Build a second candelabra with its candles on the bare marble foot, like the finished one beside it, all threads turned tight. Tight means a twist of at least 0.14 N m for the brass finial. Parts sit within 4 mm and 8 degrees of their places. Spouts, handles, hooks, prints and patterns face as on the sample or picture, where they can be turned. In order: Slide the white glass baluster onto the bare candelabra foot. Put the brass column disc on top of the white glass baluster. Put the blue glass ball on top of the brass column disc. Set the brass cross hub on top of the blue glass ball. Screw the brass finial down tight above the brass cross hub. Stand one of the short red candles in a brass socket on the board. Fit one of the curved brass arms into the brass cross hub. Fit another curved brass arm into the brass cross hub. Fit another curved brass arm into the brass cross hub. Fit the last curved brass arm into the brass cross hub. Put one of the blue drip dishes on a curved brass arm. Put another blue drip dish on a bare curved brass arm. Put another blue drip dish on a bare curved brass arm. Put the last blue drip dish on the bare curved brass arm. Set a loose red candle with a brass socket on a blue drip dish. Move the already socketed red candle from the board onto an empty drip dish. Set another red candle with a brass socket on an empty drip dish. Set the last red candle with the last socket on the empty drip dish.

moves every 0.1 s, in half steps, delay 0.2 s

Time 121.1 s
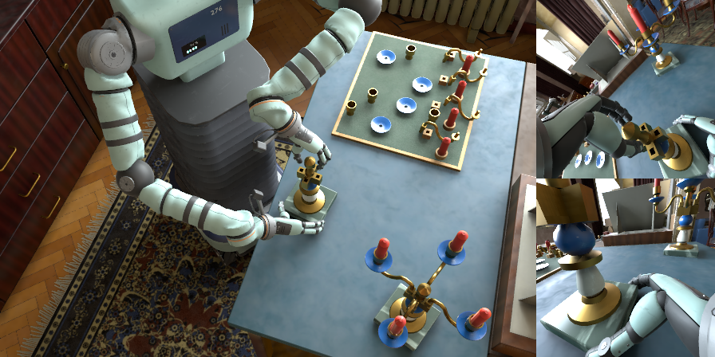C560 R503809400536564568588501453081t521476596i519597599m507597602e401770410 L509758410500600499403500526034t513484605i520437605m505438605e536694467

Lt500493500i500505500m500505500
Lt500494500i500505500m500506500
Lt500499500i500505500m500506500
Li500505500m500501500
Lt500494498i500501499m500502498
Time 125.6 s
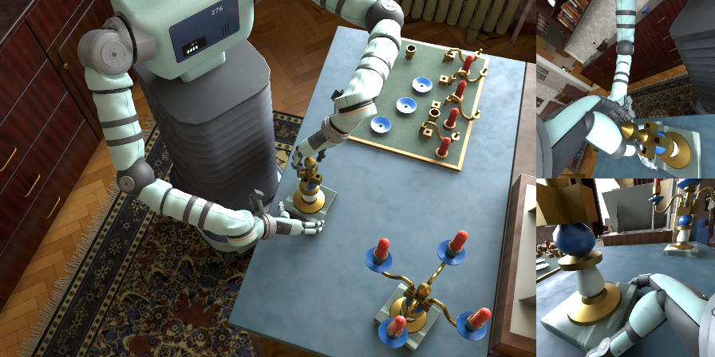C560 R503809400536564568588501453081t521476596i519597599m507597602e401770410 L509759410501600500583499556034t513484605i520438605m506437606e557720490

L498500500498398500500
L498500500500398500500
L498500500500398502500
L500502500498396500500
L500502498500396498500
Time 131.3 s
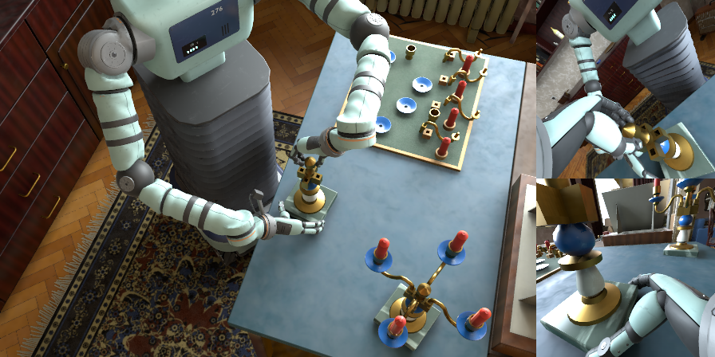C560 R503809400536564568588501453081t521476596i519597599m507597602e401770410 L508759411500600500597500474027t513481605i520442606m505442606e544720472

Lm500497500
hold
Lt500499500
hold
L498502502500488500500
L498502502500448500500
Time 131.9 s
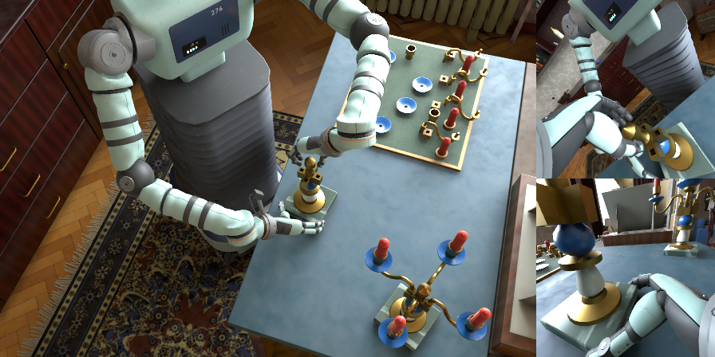C560 R503809400536564568588501453081t521476596i519597599m507597602e401770410 L508759411500600500597500474034t513484605i520437606m505437606e544720472

L502502502500412500500
L504502503500398500500
L502502502500396500500
L498502502498398502500
L498500500498398502500
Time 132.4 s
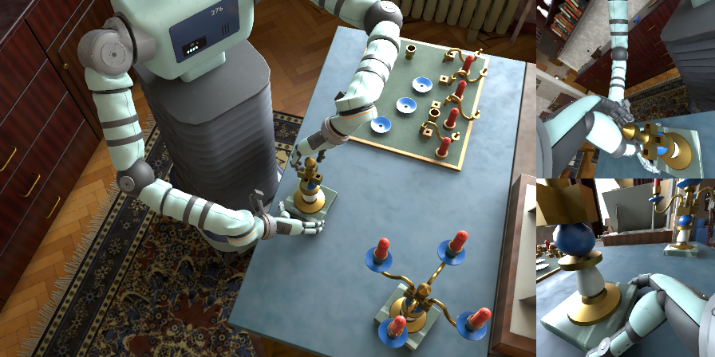C560 R503809400536564568588501452081t521476596i519597599m507597602e401770410 L509759411501600501588499548034t513484605i520437606m505437606e556721487

L498500500500398502500
L498502502500398502500
L498502502500396500500
L498500500500396500500
L498500498498396500500
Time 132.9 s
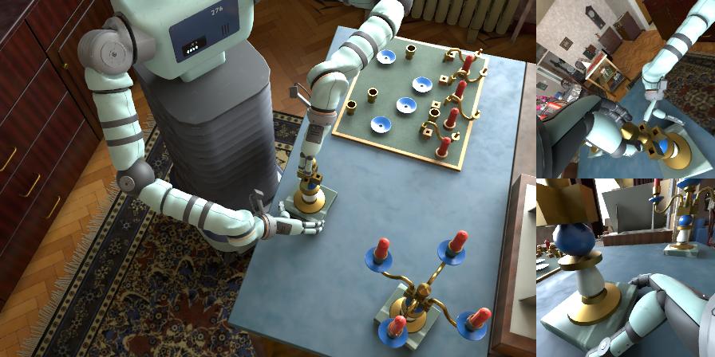C560 R503809400536564568588501453081t521476596i519597599m507597602e401770410 L508759411500600501510499600034t513484605i520437606m505437606e558711490

L500500498498396500500
L500500500500396500500
L498502500502396498500
L498502500502396498500
L500500500500410498500
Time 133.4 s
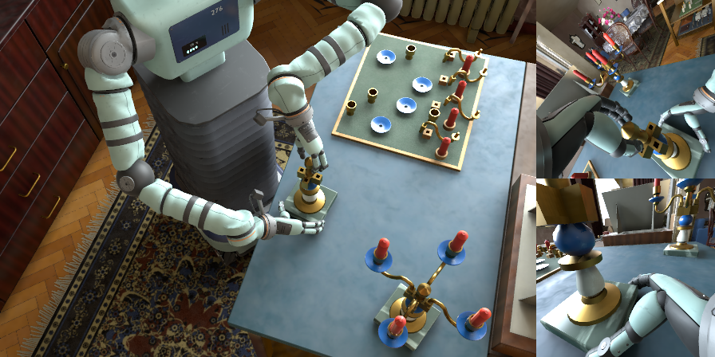C560 R503809400536564568588501453081t521476596i519597599m507597602e401770410 L508759410499600500423499563034t513484605i520437606m505437606e545699474

L500498502500448498500
hold
L502502502
hold
hold
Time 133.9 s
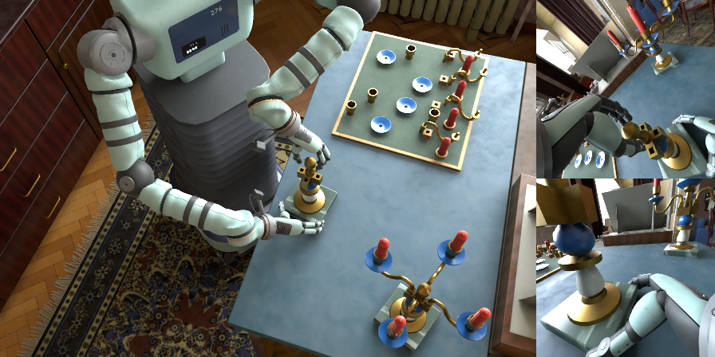C560 R503809400536564568588501453081t521476596i519597599m507597602e401770409 L508758410500600499403500526034t513484605i520437606m505437606e535692467

hold
hold
L500504502
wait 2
Lt500497499i500503499m500502499
Lt500493499i500507499m500506499
Li500506500
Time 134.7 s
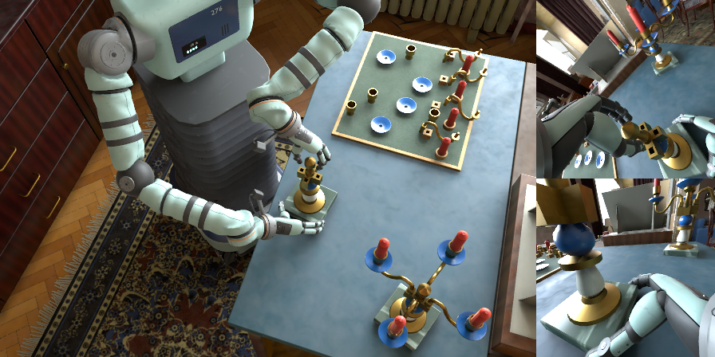C560 R503809400536564568588501453081t521476596i519597599m507597602e401770410 L508759410500600500403500526033t513483605i520438606m505438606e535692466

Lm500505500
Lt500497500i500504500m500502500
Lt500499500i499501500m500501500
Lt500495499i499502499m500502499
L500502500500530500500
L500504500500574500500t500494499i500504499m500504499
L502502502500596500500
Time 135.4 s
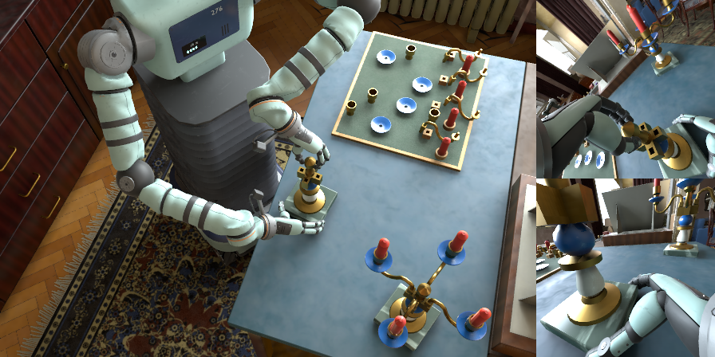C560 R503809400536564568588501453081t521476596i519597599m507597602e401770410 L508759410500600500404500529022t513477604i520443605m505442605e537693468

L502502502500602500500
L502504502500604500500
L502504502500604500500
L502502502498604502500
L502504500498604502500
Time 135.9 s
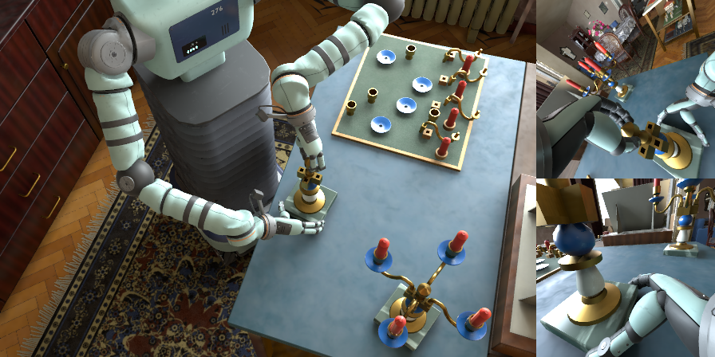C560 R503809400536564568588501452081t521476596i519597599m507597602e401770410 L508759410500600501465499594021t513478605i520444605m505443605e555709485

L502504500500602502500
L500504500500602500500
L500504500500602502500
L500504500500604502500
L500504500500604502500
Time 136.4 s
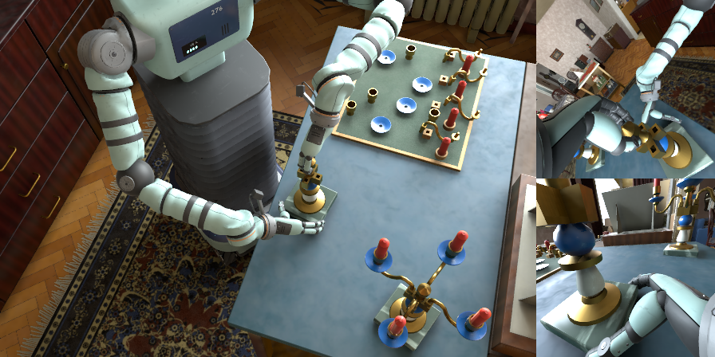C560 R503809400536564568588501452081t521476596i519597599m507597602e401770410 L509759411501600500558499582021t514477605i520444605m505443605e559716491

L500504500500604502500
L498504500502604500500
L498504500500602500500
L498502500500572500500
L498502500500532500500
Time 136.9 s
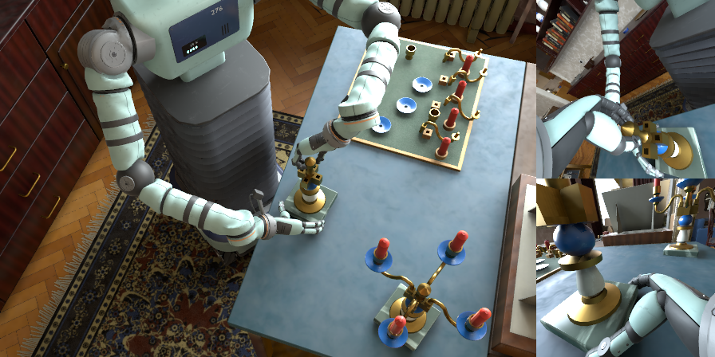C560 R503809400536564568588501452081t521476596i519597599m507597602e401770410 L509759410500600500600500497021t514477605i520444605m505443605e547720475

hold
hold
Lt499497499i499502499m500502499
Lt500499500i500501500m500501500
Lt500501500i500499500m500499500
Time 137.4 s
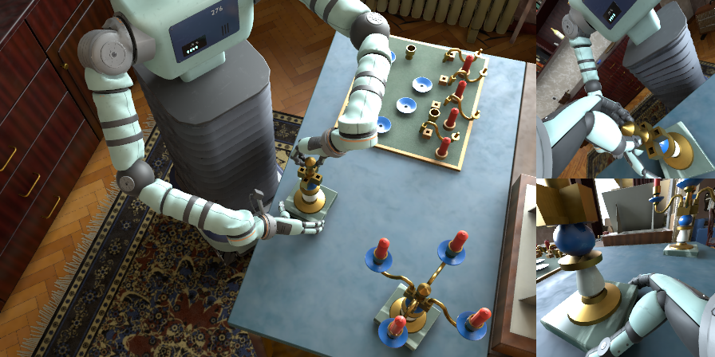C560 R503809400536564568588501452081t521476596i519597599m507597602e401770410 L509759410499600499597500474022t514478605i520443605m505443605e544720472

Lt500501500i500498500m500498500
Lt500502500i500498500m500497500
Lt500503500i500497500m500497500
Lt499505500i500496500m500496500
hold
Lt499503500
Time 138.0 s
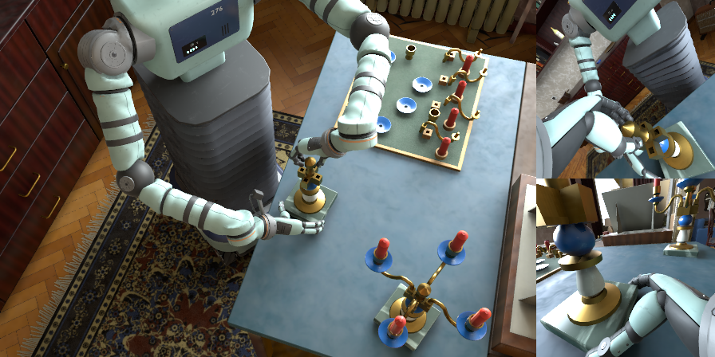C560 R503809400536564568588501452081t521476596i519597599m507597602e401770410 L509759410499600500597500474029t514481605i520440605m505439605e544720472

Lt499501500
L500502502500488500500
L500502502500448498500t499500500
L500502502502412500500
L501502504500398502500
